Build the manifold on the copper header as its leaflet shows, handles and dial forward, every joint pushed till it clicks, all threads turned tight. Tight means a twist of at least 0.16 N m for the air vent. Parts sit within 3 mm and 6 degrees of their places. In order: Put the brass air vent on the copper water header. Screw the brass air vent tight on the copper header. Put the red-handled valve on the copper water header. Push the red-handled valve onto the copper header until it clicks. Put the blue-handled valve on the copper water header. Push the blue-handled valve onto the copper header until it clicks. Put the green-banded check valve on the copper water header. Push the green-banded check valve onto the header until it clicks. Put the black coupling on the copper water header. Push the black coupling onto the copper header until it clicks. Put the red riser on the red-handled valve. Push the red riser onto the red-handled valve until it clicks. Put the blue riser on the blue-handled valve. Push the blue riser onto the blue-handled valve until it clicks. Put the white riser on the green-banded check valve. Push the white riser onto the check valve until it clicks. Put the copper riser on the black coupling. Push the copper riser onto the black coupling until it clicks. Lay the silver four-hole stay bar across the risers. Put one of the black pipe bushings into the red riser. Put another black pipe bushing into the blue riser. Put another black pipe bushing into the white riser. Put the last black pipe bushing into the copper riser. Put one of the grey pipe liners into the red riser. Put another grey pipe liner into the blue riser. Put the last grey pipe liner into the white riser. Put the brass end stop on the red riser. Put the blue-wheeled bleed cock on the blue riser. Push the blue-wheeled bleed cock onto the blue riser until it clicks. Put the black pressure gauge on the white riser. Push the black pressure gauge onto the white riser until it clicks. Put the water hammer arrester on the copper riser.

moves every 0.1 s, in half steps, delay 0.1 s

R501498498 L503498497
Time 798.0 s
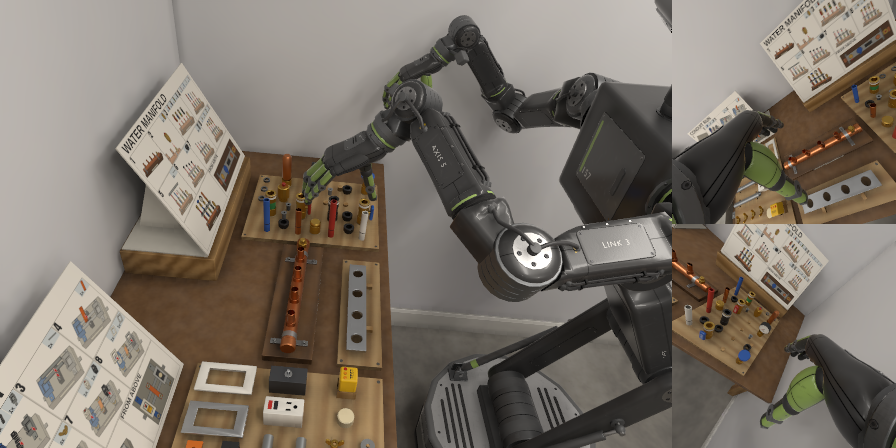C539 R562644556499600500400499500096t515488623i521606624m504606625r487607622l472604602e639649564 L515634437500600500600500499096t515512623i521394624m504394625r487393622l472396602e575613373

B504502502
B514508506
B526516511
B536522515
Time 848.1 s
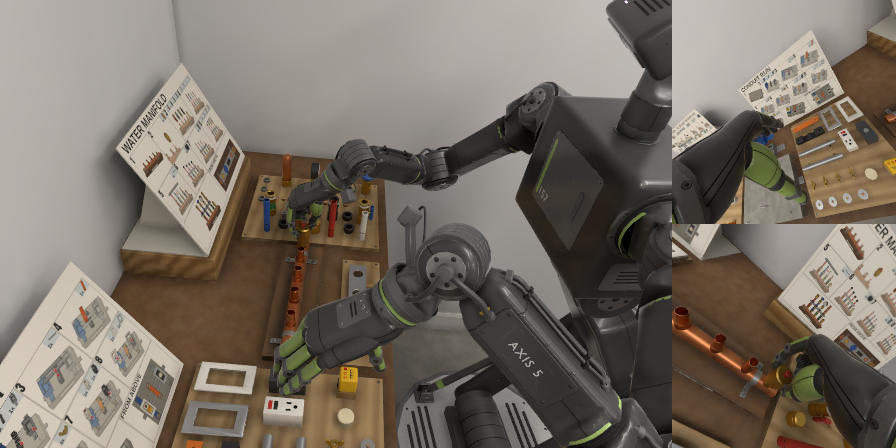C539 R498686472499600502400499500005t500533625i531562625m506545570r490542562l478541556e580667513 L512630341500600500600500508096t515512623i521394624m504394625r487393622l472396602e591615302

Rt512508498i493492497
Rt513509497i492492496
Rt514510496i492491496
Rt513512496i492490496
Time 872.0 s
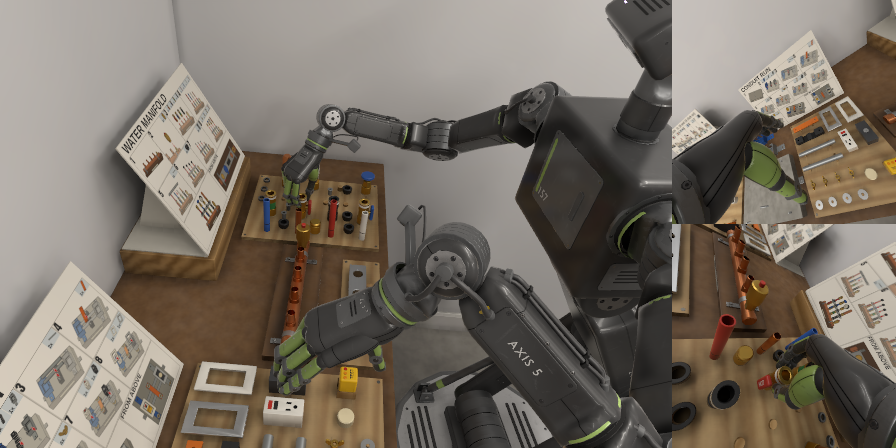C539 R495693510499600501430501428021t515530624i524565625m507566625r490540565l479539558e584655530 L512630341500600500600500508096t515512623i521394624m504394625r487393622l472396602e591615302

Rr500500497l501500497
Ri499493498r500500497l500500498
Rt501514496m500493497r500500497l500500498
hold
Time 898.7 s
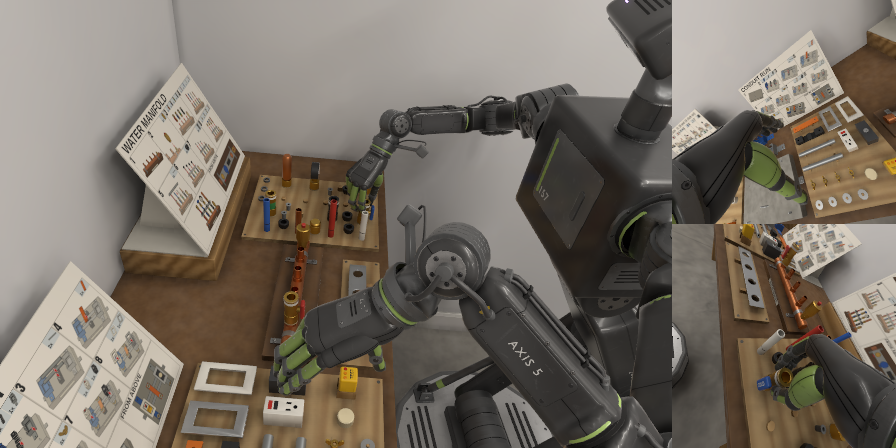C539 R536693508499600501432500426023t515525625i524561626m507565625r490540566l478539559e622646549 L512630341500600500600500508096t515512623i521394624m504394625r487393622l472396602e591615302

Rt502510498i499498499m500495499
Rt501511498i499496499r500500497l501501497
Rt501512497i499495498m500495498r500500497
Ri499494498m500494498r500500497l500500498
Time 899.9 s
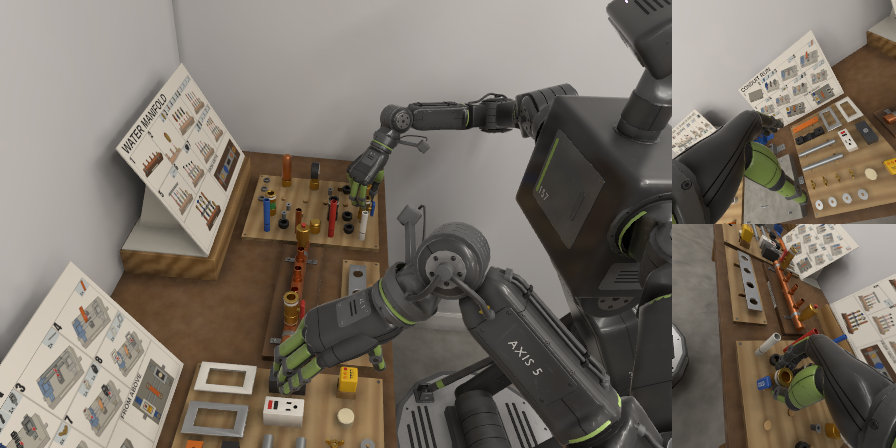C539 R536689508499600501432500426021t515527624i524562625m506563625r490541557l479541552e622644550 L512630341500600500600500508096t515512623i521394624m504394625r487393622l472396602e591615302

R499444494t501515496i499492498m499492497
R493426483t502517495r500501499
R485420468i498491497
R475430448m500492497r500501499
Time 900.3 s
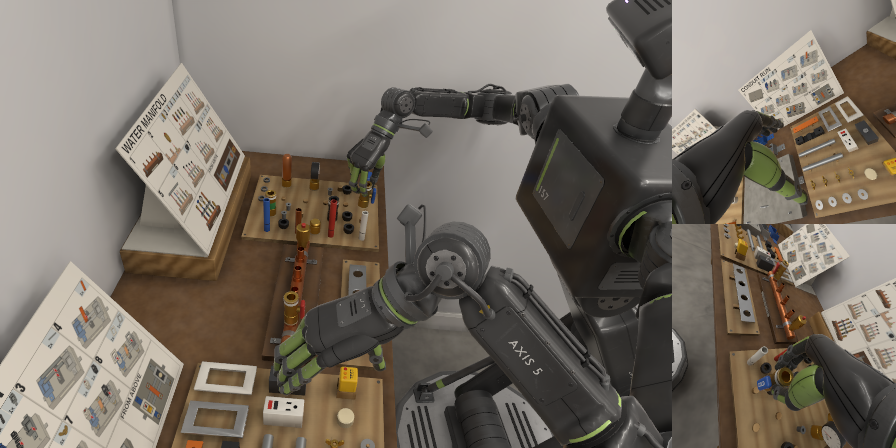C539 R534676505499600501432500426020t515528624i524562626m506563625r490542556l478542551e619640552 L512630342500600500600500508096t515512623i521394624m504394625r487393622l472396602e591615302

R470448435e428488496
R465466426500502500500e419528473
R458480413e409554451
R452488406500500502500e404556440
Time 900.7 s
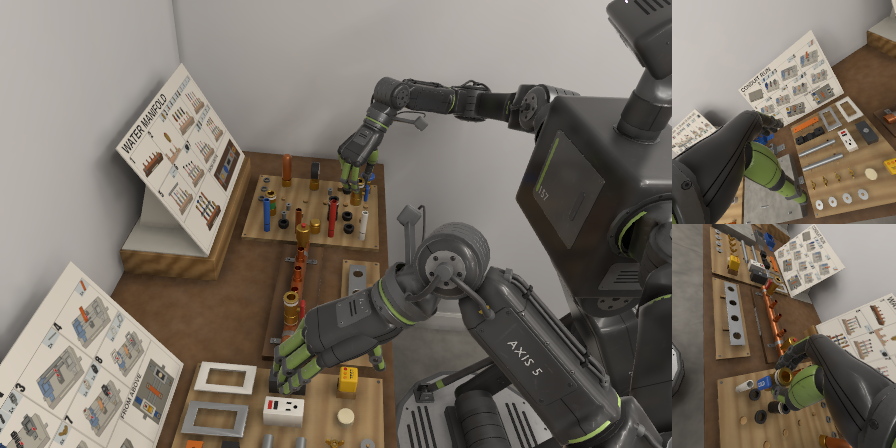C539 R527666491500600501432500427020t515528624i524562625m506563625r490543556l478542551e604638551 L512630341500600500600500508096t515512623i521394624m504394625r487393622l472396602e591615302

R452492406e409548433
R455492407500502502500e414540428
R457492407
R457494407
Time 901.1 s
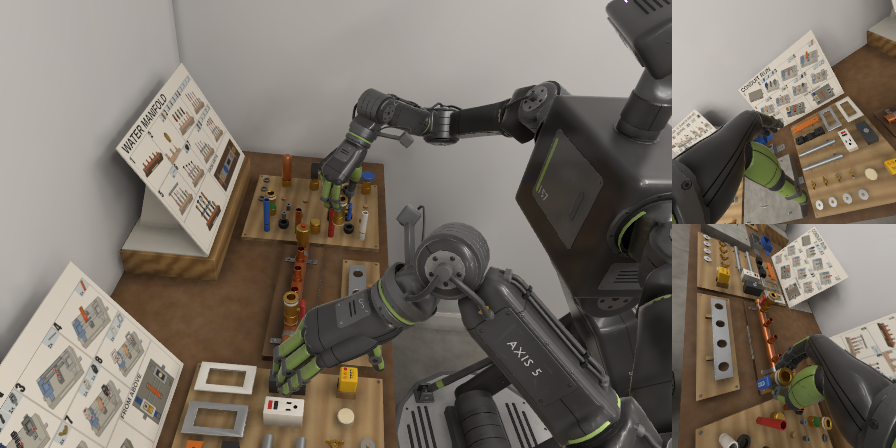C539 R516666470500600501431501427020t515528624i524562625m506563625r490543556l478542551e584648536 L512630341500600500600500508096t515512623i521394624m504394625r487393622l472396602e591615302

R457494409
R455494409498502502500
R455494409t501516495
R455494409
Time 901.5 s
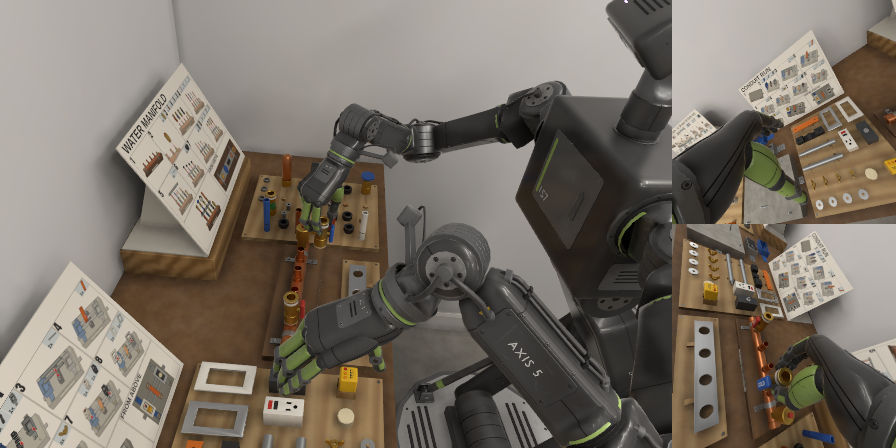C539 R506665450500600501431501428020t515528624i524562625m506563625r490543556l478542551e568651519 L512630341500600500600500508096t515512623i521394624m504394625r487393622l472396602e591615302

R457496409
R464508422500502502500
R472522440
R483530465
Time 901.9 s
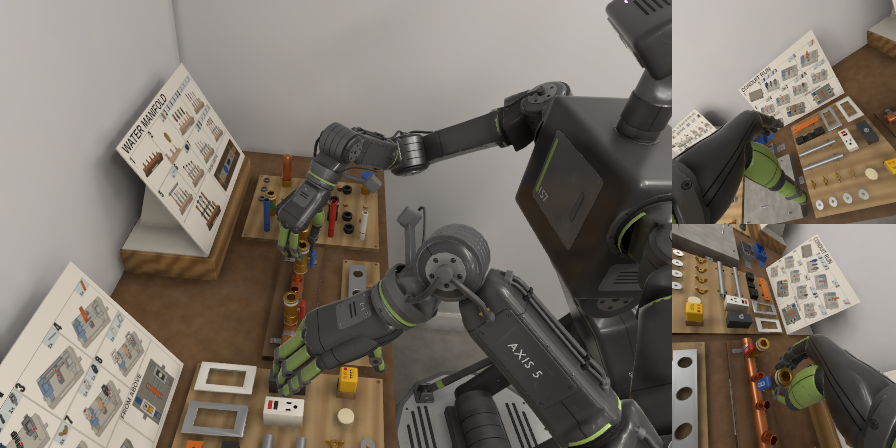C539 R498666432500600502430501428020t515528624i524562625m506563625r490543556l478542551e558650502 L512630341500600500600500508096t515512623i521394624m504394625r487393622l472396602e591615302

R494530489
R500520500
R501506504
R503498504498500500500
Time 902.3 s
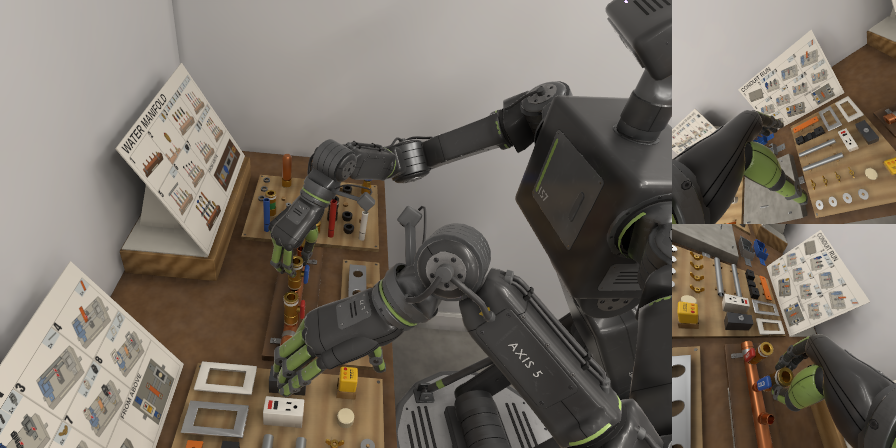C539 R495672427499600502430501429020t515528624i524562625m506563625r490543556l478542551e558652497 L512630341500600500600500508096t515512623i521394624m504394625r487393622l472396602e591615302

hold
R502498502
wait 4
R503496504
R501496506
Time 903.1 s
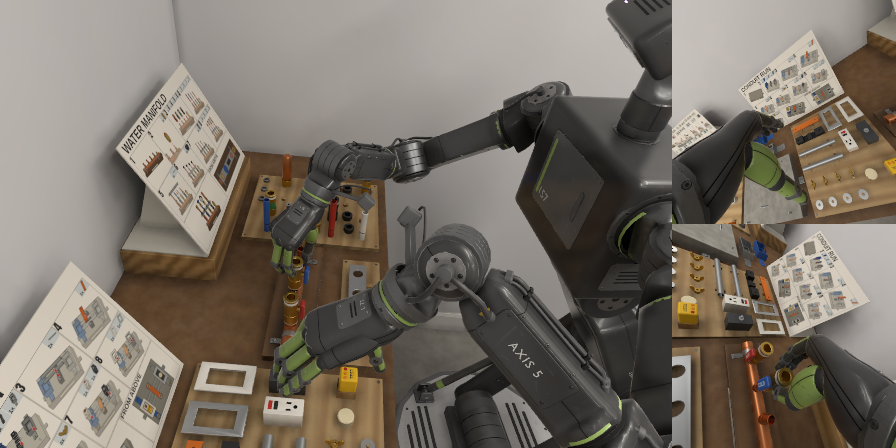C539 R495673427499600501430500429020t515528624i524562625m506563625r490543556l478542551e558652497 L512630341500600500600500508096t515512623i521394624m504394625r487393622l472396602e591615302

Rt500516496
hold
hold
R502498502
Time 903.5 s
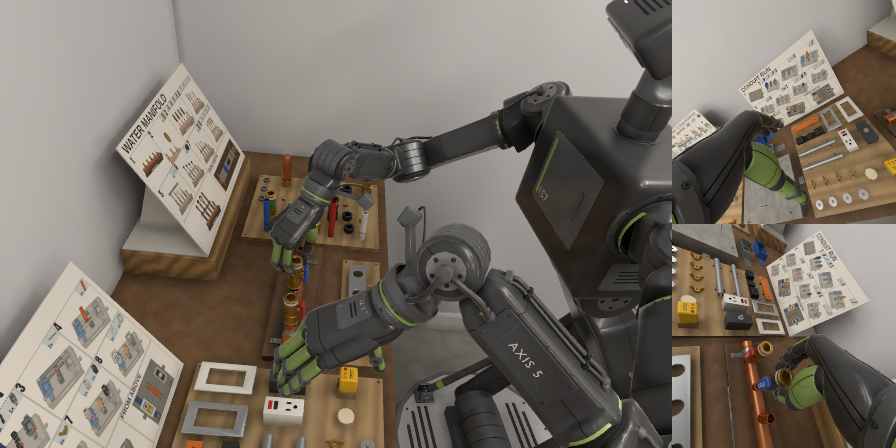C539 R495673428499600501430500429020t514527624i524562625m506563625r490543556l478542551e558652498 L512630341500600500600500508096t515512623i521394624m504394625r487393622l472396602e591615302

R502502502495496495500
R501506504493494493500
R501508504
R503510504
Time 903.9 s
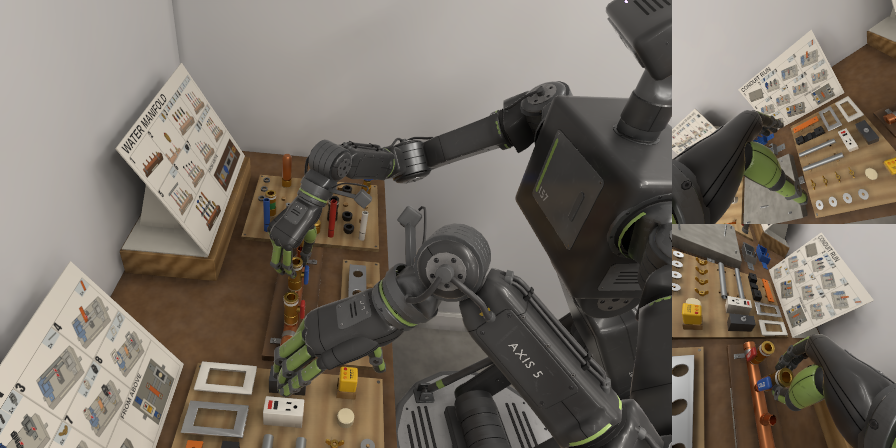C539 R495674428502600498432500427020t514527624i524562625m506563625r490543556l478542551e558652498 L512630341500600500600500508096t515512623i521394624m504394625r487393622l472396602e591615302

R502508502
R502508502
R502508502
R502506502t502517496i499492498m500491497
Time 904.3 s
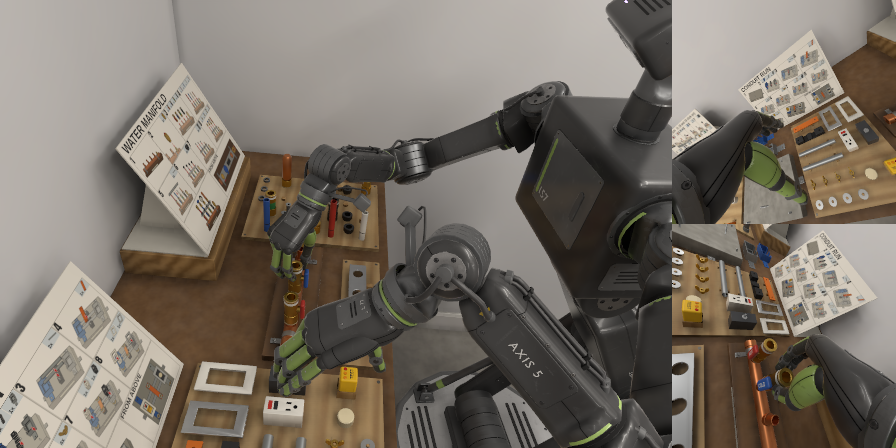C539 R495677428502600498432500427020t514527624i524562625m506563625r490543556l478542551e559653498 L512630341500600500600500508096t515512623i521394624m504394625r487393622l472396602e591615302

hold
hold
hold
R502502502
R502506502
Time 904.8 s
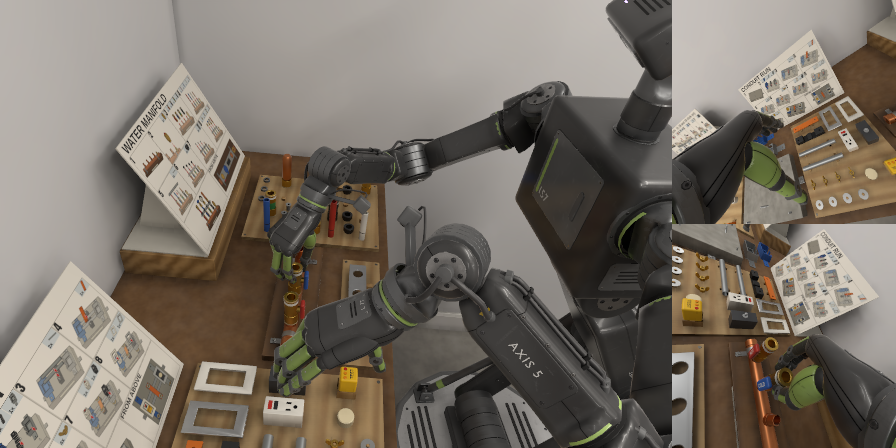C539 R495677428502600498432500427020t514528624i524562626m506563625r490543556l478542551e559654498 L512630341500600500600500508096t515512623i521394624m504394625r487393622l472396602e591615302

R502510502
R500512502t502513496i499494498m500493497
Rt501504499i500498499m500498499
R503510504t500499500i500501500m500501500
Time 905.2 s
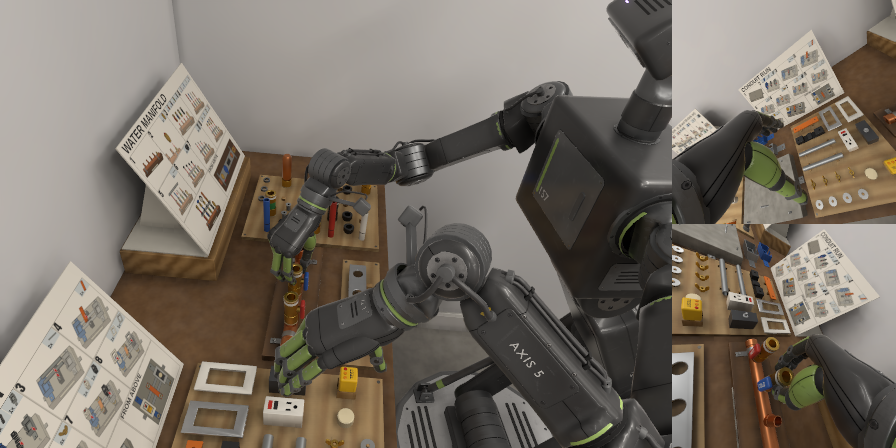C539 R495678428502600498432499427020t514527624i524562626m506563625r490543556l478542551e560654498 L512630341500600500600500508096t515512623i521394624m504394625r487393622l472396602e591615302

Rt500497500i500504500m500504500
Rt500496500i500505500m500505500
Rt500493500i499511500m500509500r500498504l501498502
Rt500496500i500508500m500506500r500499504l500499502
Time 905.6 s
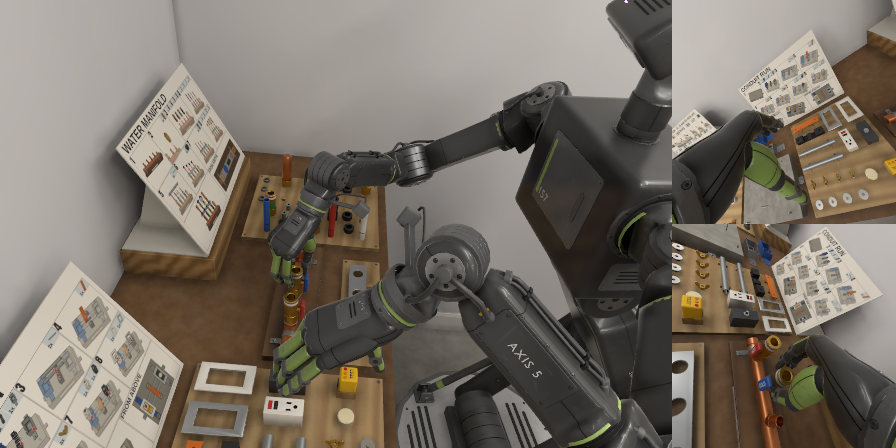C539 R495680428502600498432500427027t514524624i524565625m506567625r490543556l478542551e560655498 L512630341500600500600500508096t515512623i521394624m504394625r487393622l472396602e591615302

Rt501499500i500504500r500498507l500498505
R500494502l500500504
R501480504502500502500r500500503l500500502
R503468504r500500502l500500502
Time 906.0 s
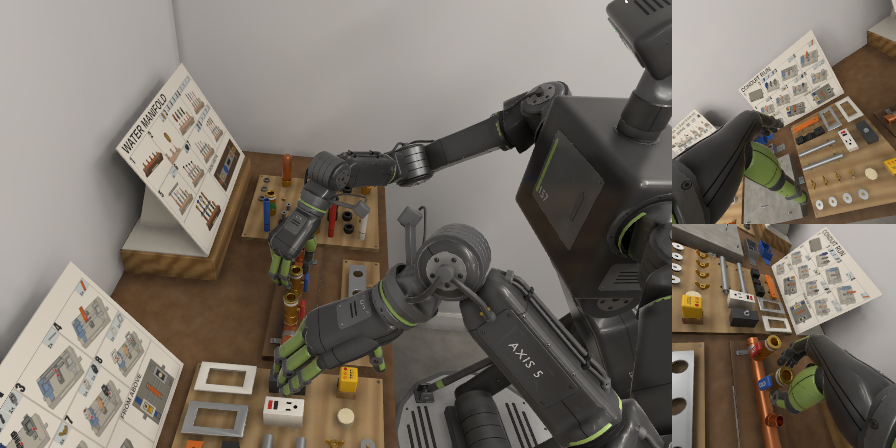C539 R495680428502600498432500427037t515521624i524573626m506572625r490540563l478540556e560655498 L512630341500600500600500508096t515512623i521394624m504394625r487393622l472396602e591615302

R505464503503500504500r500500502
R505468505505500503500r500500502
R503480504l501500501
Rr500500501l501500501
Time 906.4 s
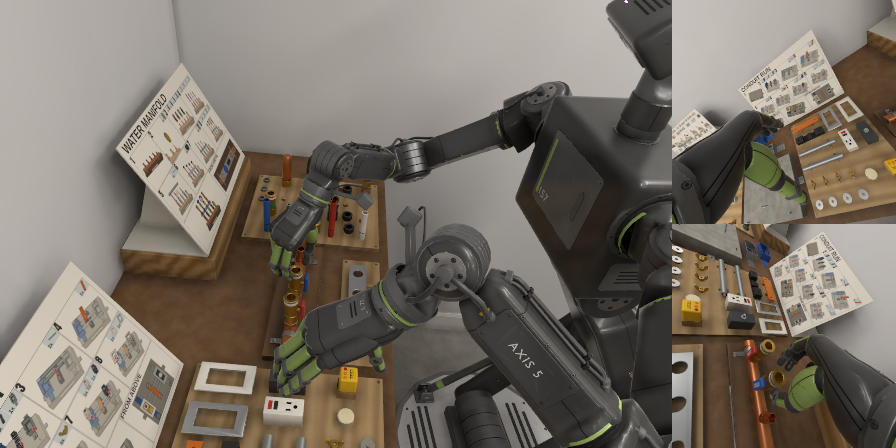C539 R495673429500600501432501427037t515521624i524572626m506572625r490540565l478540558e558652498 L512630341500600500600500508096t515512623i521394624m504394625r487393622l472396602e591615302

R502498502
Rt500505500i500494500m500495500l500499501
hold
Rt500505500i500494500m500495500
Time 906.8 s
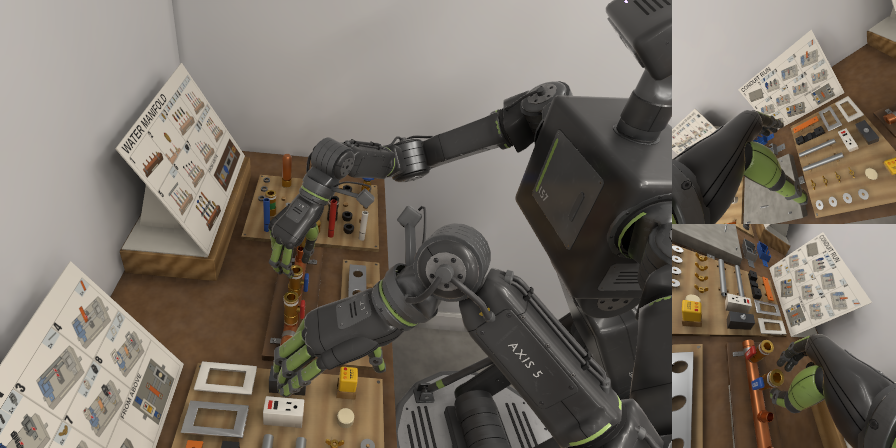C539 R495672429500600501432501427031t515523624i524569626m506570625r490540566l479539559e558651498 L512630341500600500600500508096t515512623i521394624m504394625r487393622l472396602e591615302

Rt500504500i500494500m500495500
Rt500504500i500494500m500495500
Rt500504500i500494500m500495500
Rt500504500i500494500m500495500
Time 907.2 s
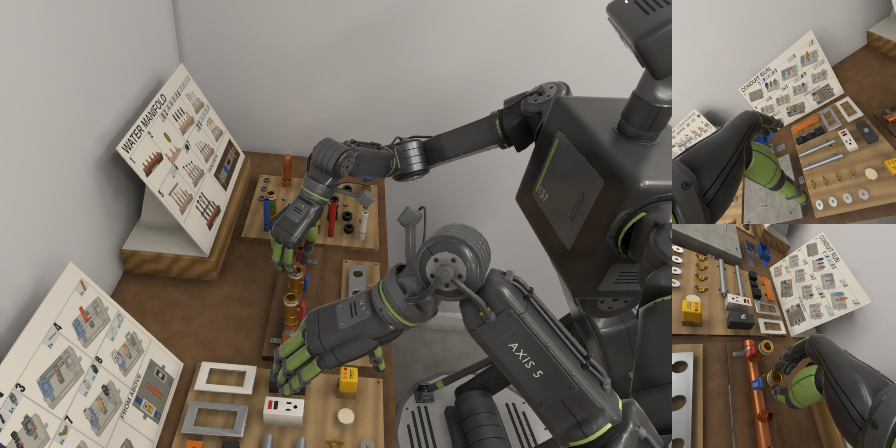C539 R495672429500600501432501427021t515528624i524563626m506564625r490540566l478539559e558651498 L512630341500600500600500508096t515512623i521394624m504394625r487393622l472396602e591615302

Rt500504500i500494500m500495500
Rt500505500i499500500m500495500
Rt500505500m500495500
Rt500505500m500495500
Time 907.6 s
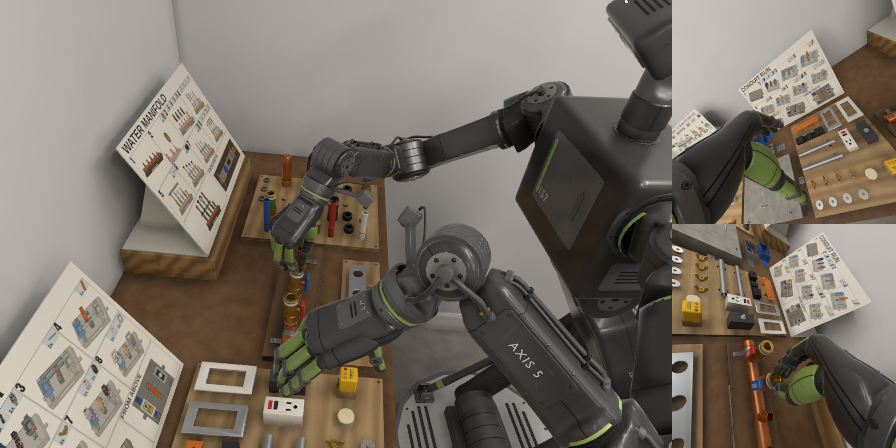C539 R495672429500600501432501427009t516534625i524557626m506557625r490540566l478539559e558651498 L512630341500600500600500508096t515512623i521394624m504394625r487393622l472396602e591615302

Rt499505500m500495500
Rt499505500m500496500
Rt500505500
R502500502t500503499i500496499m500498499
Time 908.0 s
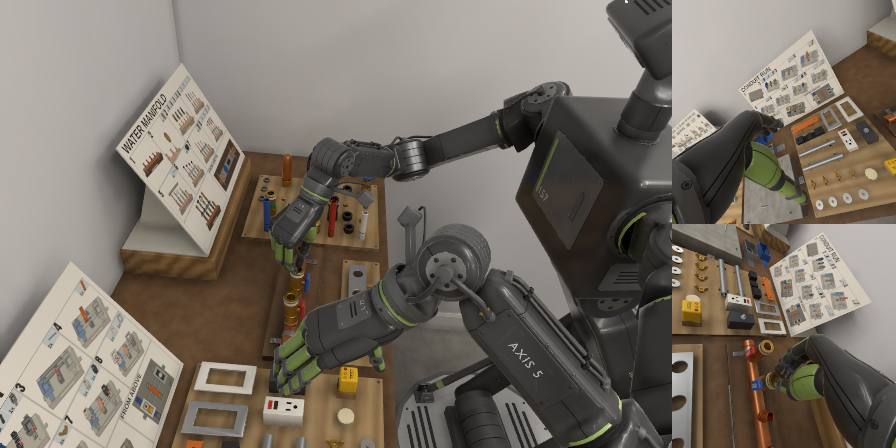C539 R495672429500600501432501427000t515540625i523559626m506552626r490540566l478539559e558651498 L512630341500600500600500508096t515512623i521394624m504394625r487393622l472396602e591615302

R502512502t501508497i500493498m500495498r500500498l501501499
R502524502t501513494i499491497m500493496r500500497l501500497
R505530503500500500500t501512495i499494498m500495498r500500497l501500497
R507536505t500502499i500499500m500500501r500500497l501500497
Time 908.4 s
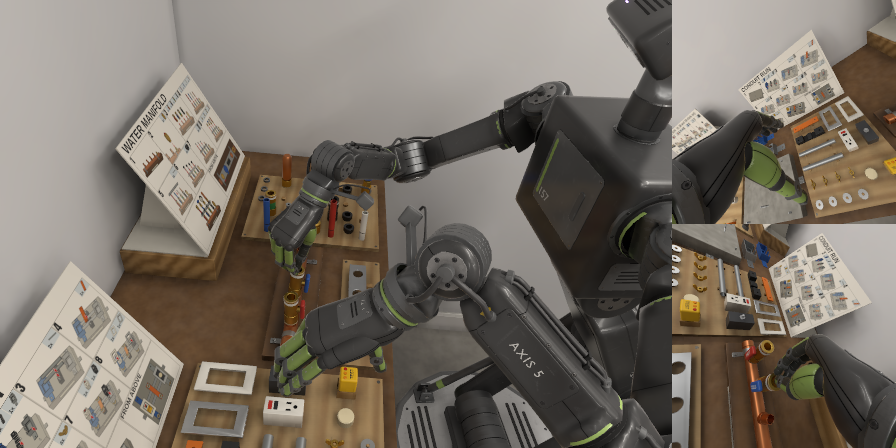C539 R495673428499600500432499427000t516544623i523553624m506548623r490540564l479539557e558652498 L512630341500600500600500508096t515512623i521394624m504394625r487393622l472396602e591615302

R508542509t499501500i500501501m500501502r500500497l500500498
R508546509m500502502r500500497l500501498
R508546511r500501498
R508542511m500503503
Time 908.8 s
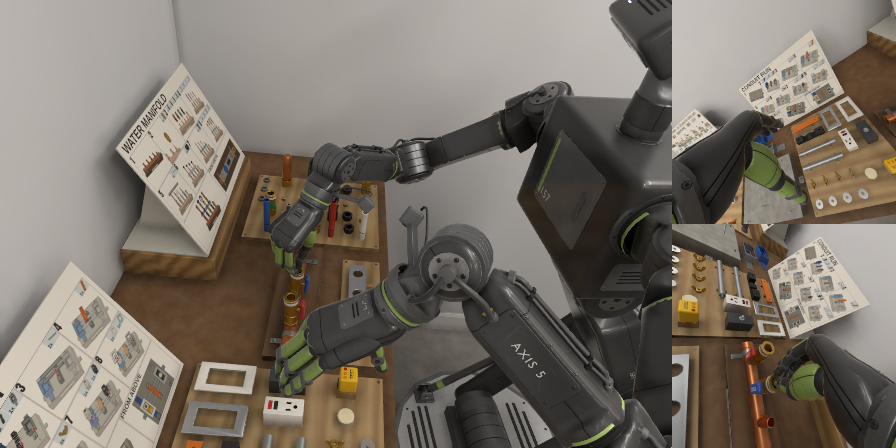C539 R494674427497600499432497427000t516541624i523552624m506546622r490540561l479539555e559653498 L512630341500600500600500508096t515512623i521394624m504394625r487393622l472396602e591615302

R508528511t500503499
R508508511m500502502
R508490509
R506478507t499502499
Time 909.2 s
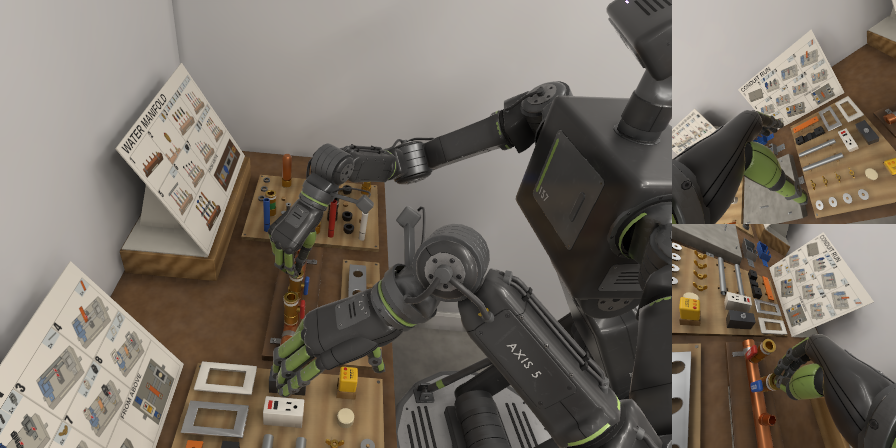C539 R495675428499600501432500427000t517543624i523556625m506549624r490541560l479540554e559653498 L511630341500600500600500508096t515512623i521394624m504394625r487393622l472396602e591615302

R503478504l500500501
hold
hold
hold
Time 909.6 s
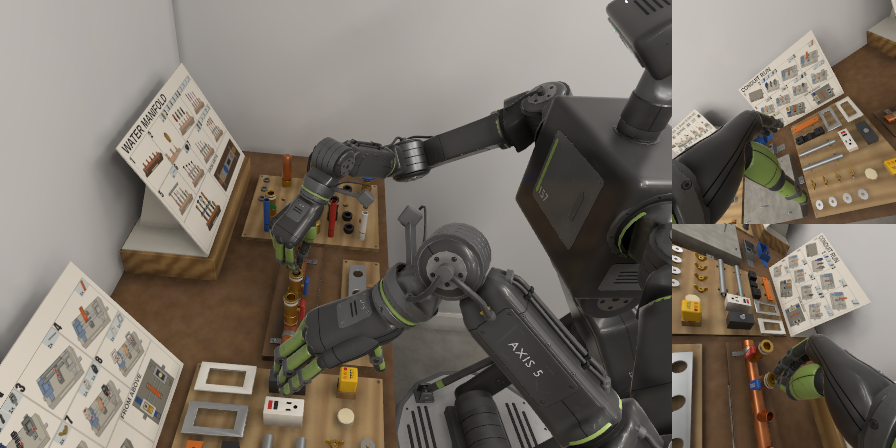C539 R495672429500600501432501427000t517543623i523555625m506549624r490541560l479540555e558652498 L512630341500600500600500508096t515512623i521394624m504394625r487393622l472396602e591615302

hold
R502498502r500500501
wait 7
R505494503
R507496503
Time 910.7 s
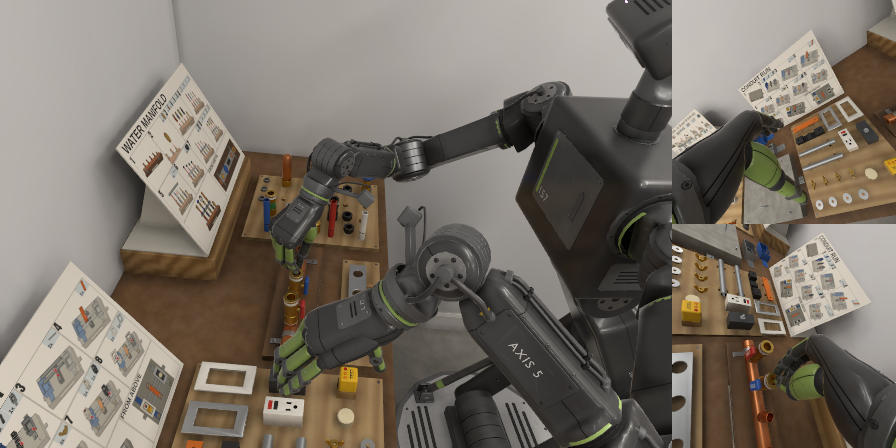C539 R495672428500600501432501427000t517543623i523555625m506549624r490541561l479540555e558652498 L512630341500600500600500508096t515512623i521394624m504394625r487393622l472396602e591615302

R505510503
R503526504
R503530504
R503528504
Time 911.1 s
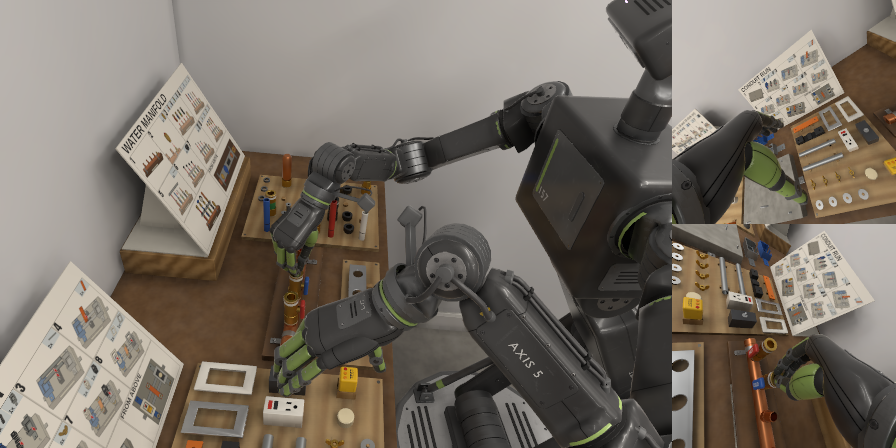C539 R496675428499600501432500427000t517543623i523554625m506549624r490541561l479540555e559653499 L512630341500600500600500508096t515512623i521394624m504394625r487393622l472396602e591615302

R505534505
R506538507502500498500t500508497i500498499m500497498
Rt500514495i499494498m500494497r499501498l500500499
R506536507t500515495m500494497l500501498
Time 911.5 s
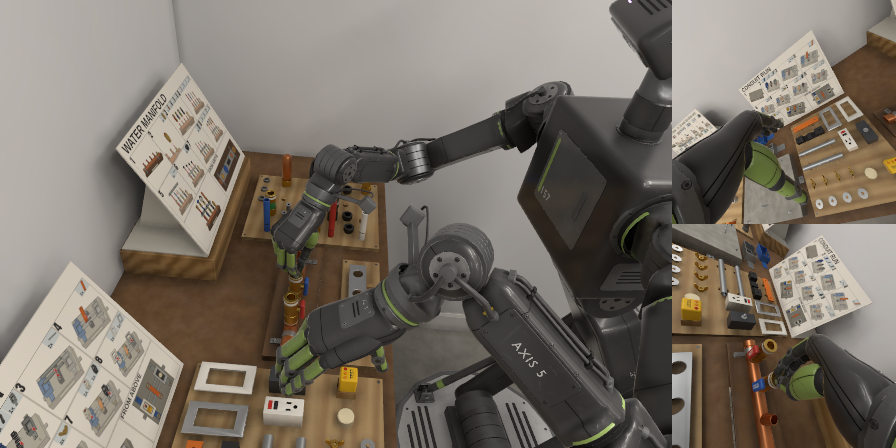C539 R495675428497600499432497427000t517543623i523554625m506549624r490541561l479540555e560654499 L512630341500600500600500508096t515512623i521394624m504394625r487393622l472396602e591615302

R506522507r500501497
R504504507r500501497l501501498
R504486507t500513494l500501498
R505472505i498493497r500501498
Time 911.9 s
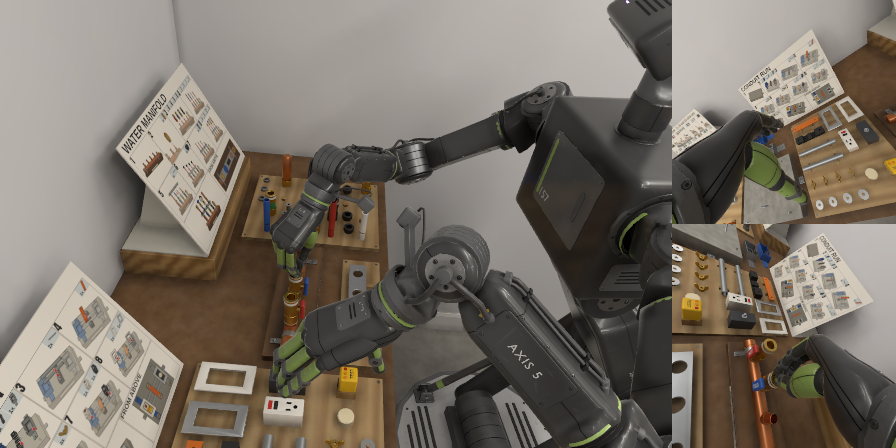C539 R495675428499600500432500427000t517546623i524554625m506548624r490542557l478541553e559653499 L511630341500600500600500508096t515512623i521394624m504394625r487393622l472396602e591615302

R504472501l500500499
hold
hold
Rt500510496i499494498m499496498r500501499l500501499
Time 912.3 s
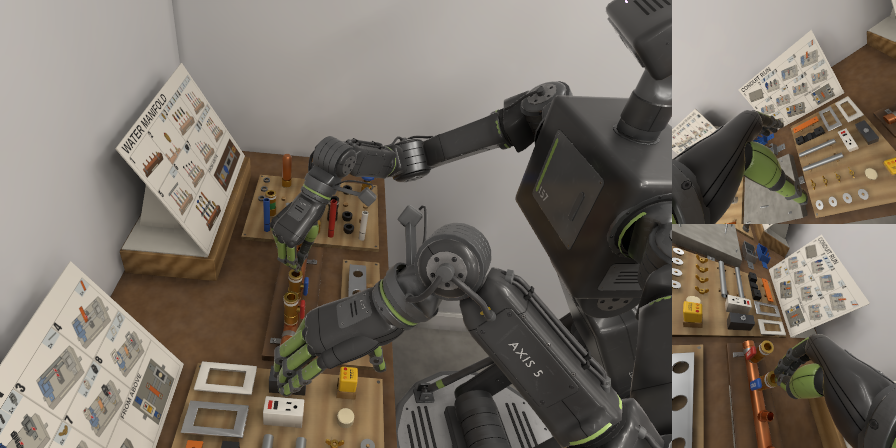C539 R496672429500600500432500427000t517546623i523554625m506548624r490543556l478542551e558652499 L512630341500600500600500508096t515512623i521394624m504394625r487393622l472396602e591615302

Rt498500500i501499500m499500501r500501498l500501498
Rt498499500i501500500m499501501r500500501l501500500
Rr500498503l501498502
Rr500498504l501498504
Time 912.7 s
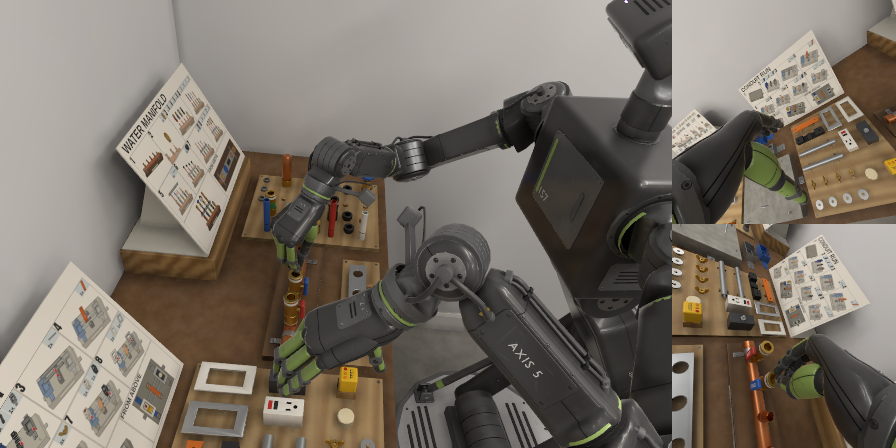C539 R496672429500600501432500427000t516544623i524555625m505549625r490543556l478542550e558652498 L512630341500600500600500508096t515512623i521394624m504394625r487393622l472396602e591615302

R503496504i499499500r500499503
R501484504
R500472510500502500500r500500501
R494468532500506500500t499495500i500503500m501506501r500500502l500500502
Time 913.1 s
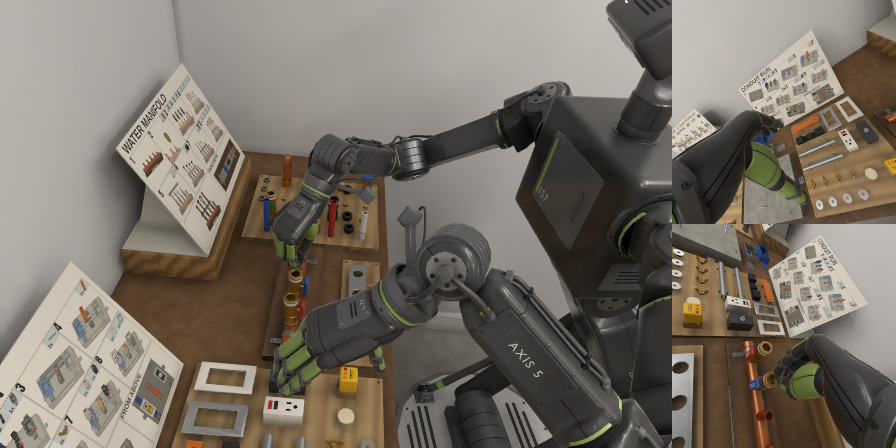C539 R495670429500600500432500427000t516543623i523555625m505549625r490542559l479540554e558651499 L512630341500600500600500508096t515512623i521394624m504394625r487393622l472396602e591615302

R488472560500512502500t498484501i501512500m501517501r500499505l500500503
R482488583500516500500t499478501i501518500m501521501l500500503
R479506598500518500500t500482501i500515500m500518500r500498503
R475512607500520500500t500490500m500510500r500500502l500500502
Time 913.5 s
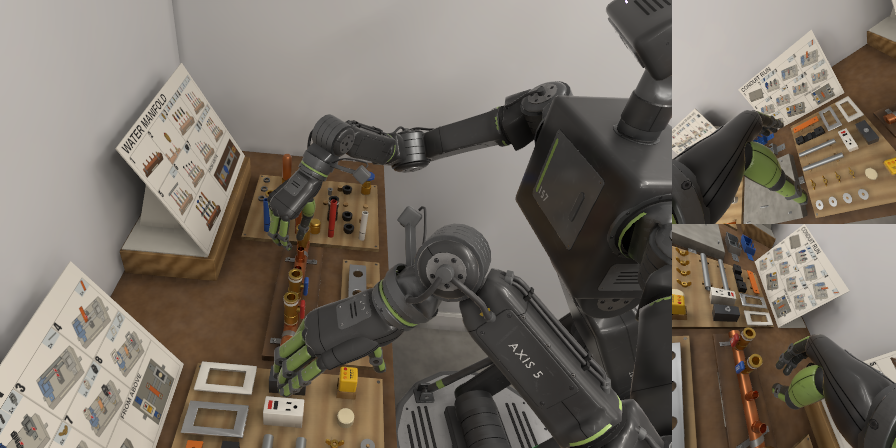C539 R492666443499600501425500434027t515526624i524569625m506567626r490541564l478540557e559649505 L512630341500600500600500508096t515512623i521394624m504394625r487393622l472396602e591615302

R477512607500522500500r500500502
R476510605500522500500
R476512605502520500500l501499501
R476512603502520500500
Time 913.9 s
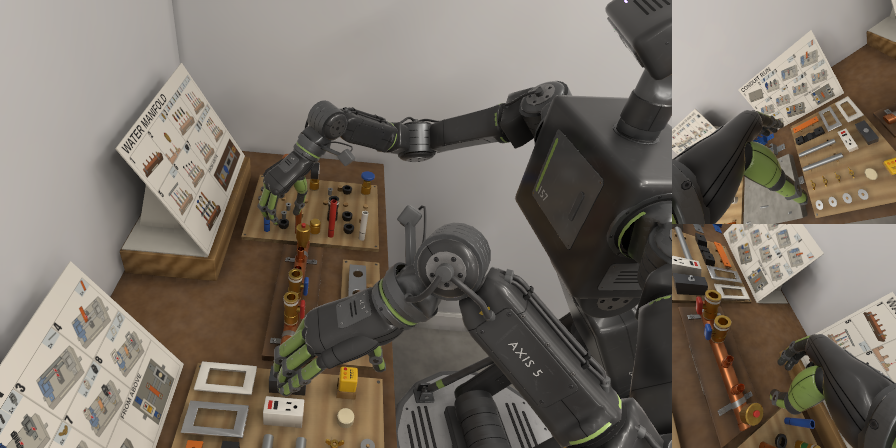C539 R486669466499600501415500447039t515520624i524574625m506574626r490540566l478540559e564649516 L512630341500600500600500508096t515512623i521394624m504394625r487393622l472396602e591615302

R476512603500522500500
R476512605500522500500
R475512607500520500500
R476512603500520502500
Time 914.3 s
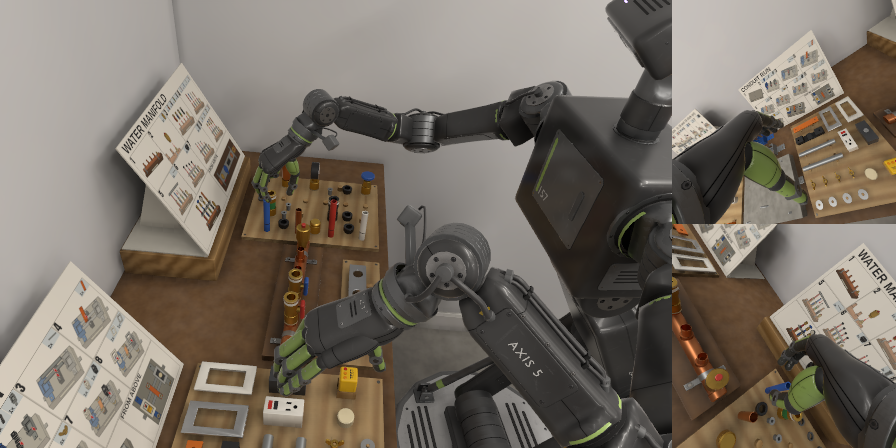C539 R482671486500600501409500459039t515520624i524574625m506574626r490540566l479539559e569647524 L512630341500600500600500508096t515512623i521394624m504394625r487393622l472396602e591615302

R477514600502520502500
R480524584502518500500
R486534562500514500500
R493536536
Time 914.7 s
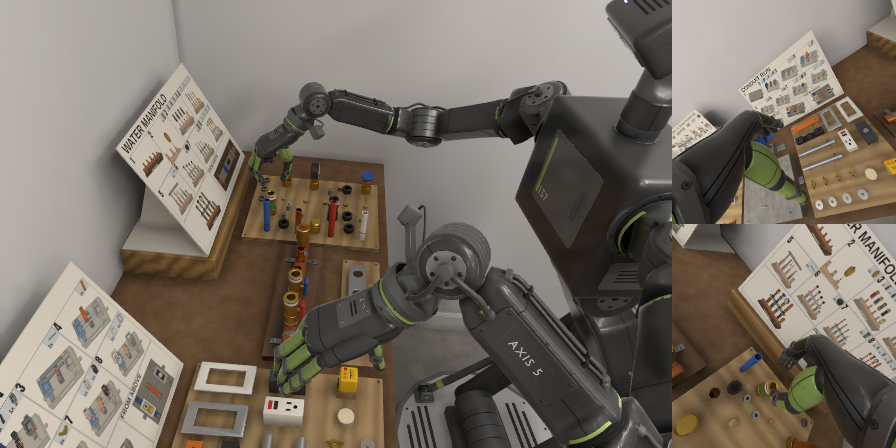C539 R476677509500600501403501474039t515520624i524574625m506574626r490540566l479539559e571645528 L512630341500600500600500508096t515512623i521394624m504394625r487393622l472396602e591615302

R498530513
R502516500
hold
hold
